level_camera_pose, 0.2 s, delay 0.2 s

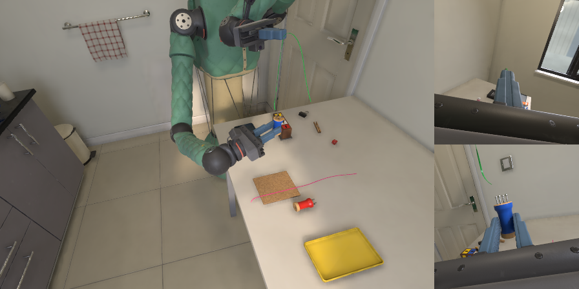R 136 441 532, 89 -20 41, 42 -2 -91, 23. L 135 176 561, 51 -16 -85, -86 0 -52, 0. Camera 647, -7 68 73, 100 10 0
R534610383589480541542498409023 L534544390551484415414500448000

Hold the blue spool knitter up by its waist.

R532609384588474540542501409000
